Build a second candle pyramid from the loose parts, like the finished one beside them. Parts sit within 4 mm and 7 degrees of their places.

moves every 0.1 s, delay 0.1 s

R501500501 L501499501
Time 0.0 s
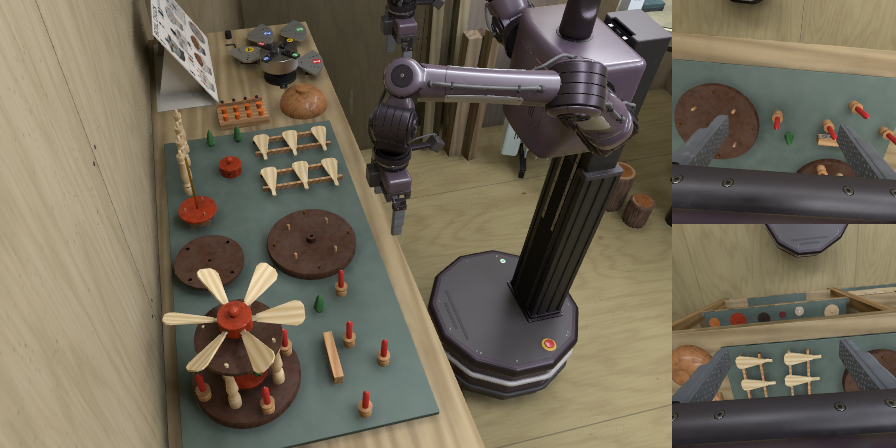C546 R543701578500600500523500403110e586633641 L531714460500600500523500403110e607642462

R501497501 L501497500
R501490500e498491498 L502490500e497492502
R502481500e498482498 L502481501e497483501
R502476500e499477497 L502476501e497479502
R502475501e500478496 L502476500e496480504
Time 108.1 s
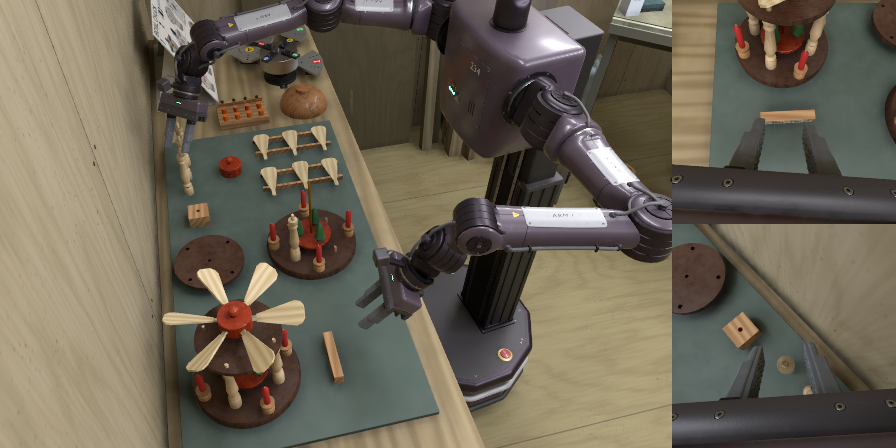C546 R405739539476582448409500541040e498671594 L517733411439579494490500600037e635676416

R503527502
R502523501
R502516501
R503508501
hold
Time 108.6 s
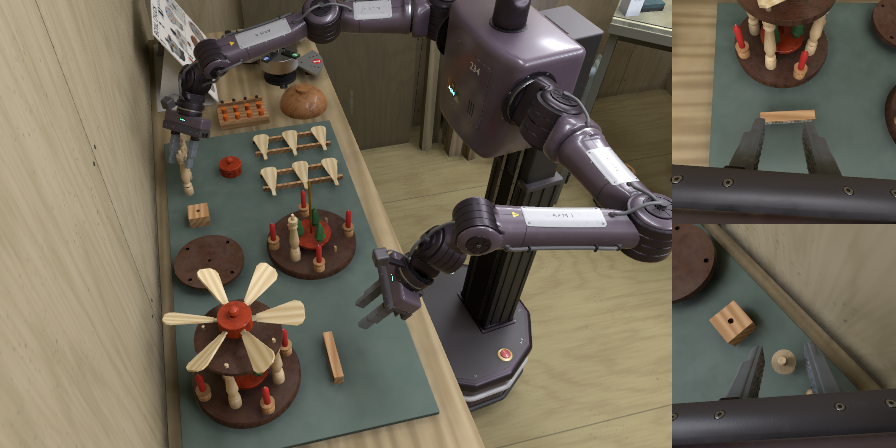C546 R405750539477582447409500541040e498678593 L517733411439579494490500600037e635676416

hold
R503499502500501500460
hold
hold
hold
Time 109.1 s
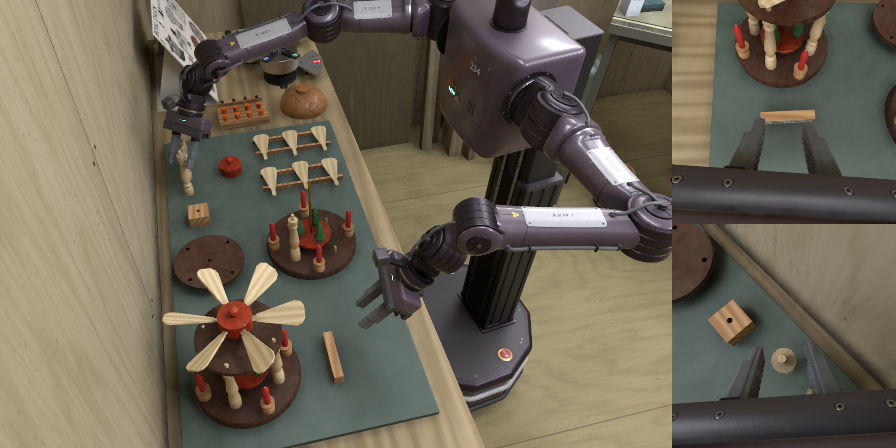C546 R405751539476582448409500542037e498678593 L517733411439579494490500600037e635676416

hold
hold
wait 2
R502490501
R503480501
R506474500
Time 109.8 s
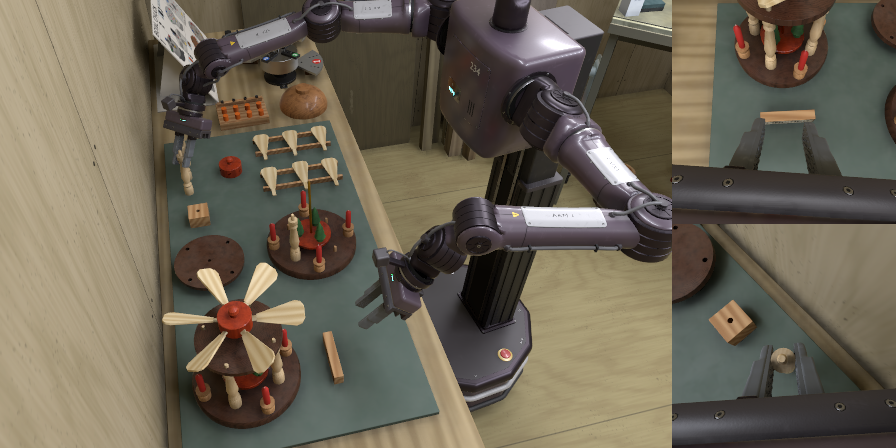C546 R405749539476582448409500541020e498677594 L517733411439579494490500600037e635676416

R512475497
R525481490
R538486482
R544488478
R545488477
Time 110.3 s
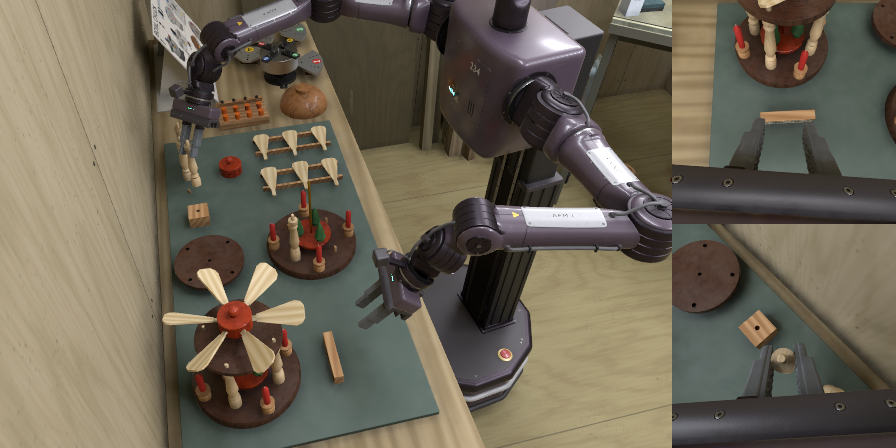C546 R415738534476582448409500542020e499670607 L517733411439579494490500600037e635676416

R545488476499499499500
R544488476
R544489477
R545490477
R545492477
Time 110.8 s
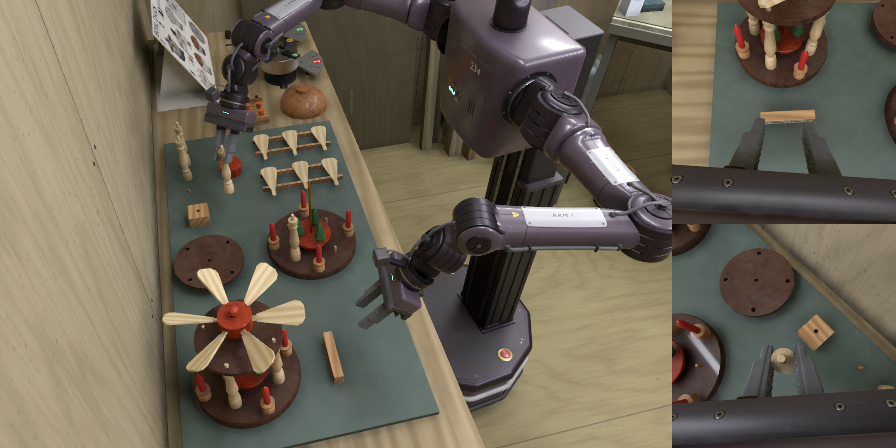C546 R439732520476582447409500541020e502668616 L517733411439579494490500600037e634676416

R545494477
R545500477500500500500
R544506477
R539514480
R534519483
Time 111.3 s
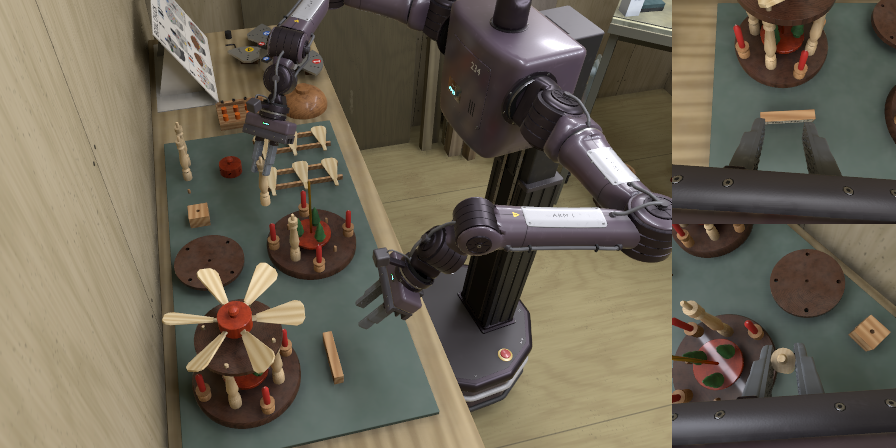C546 R463731507476582447409500542020e502668615 L517733411439579494490500600037e634676416

R526518487
R518513492
R509506497
hold
R501499502
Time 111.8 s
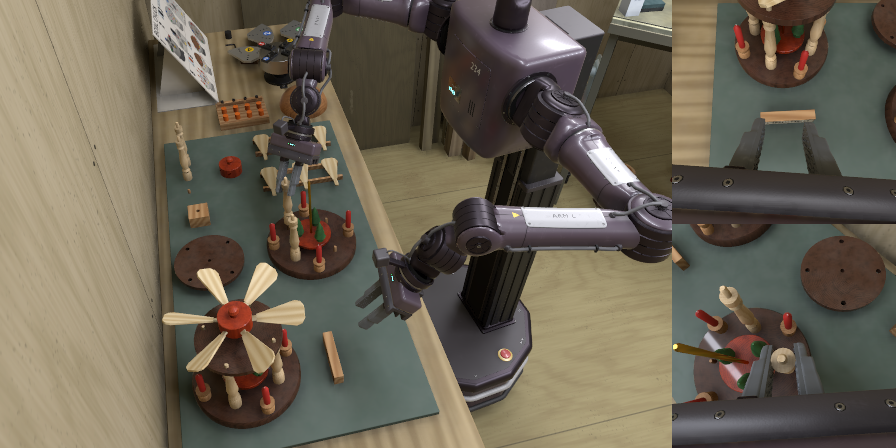C546 R475739500476582447409500542020e500672611 L517733411439579494490500600037e634676415

hold
R501499501
hold
R500499501
R499499501
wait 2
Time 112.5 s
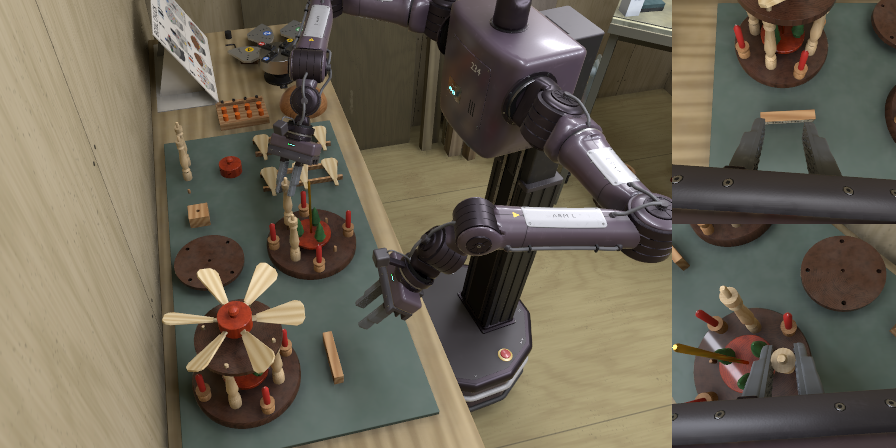C546 R475739500476582447409500541020e500672611 L517733411439579494490500600037e634676416

hold
R500504501
R499508501
R499510501
R500509501
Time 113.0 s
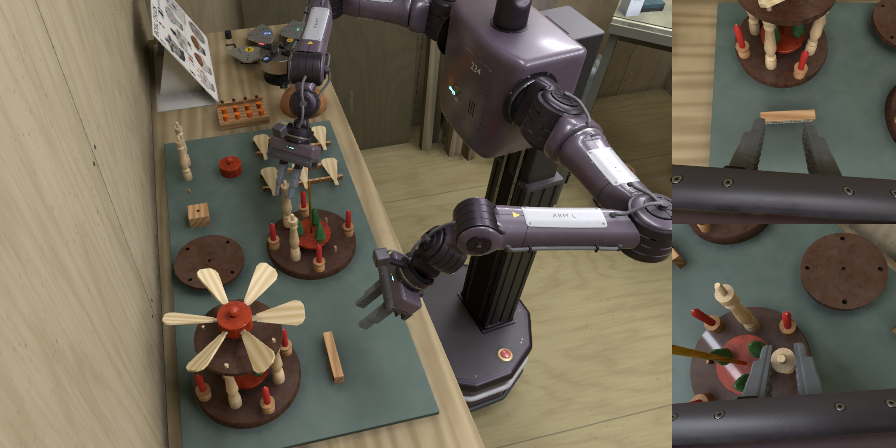C546 R474741500476582447409500541020e500673610 L517733411439579494490500600037e634676416

R501509501
R501507501
R501503501
hold
hold
hold
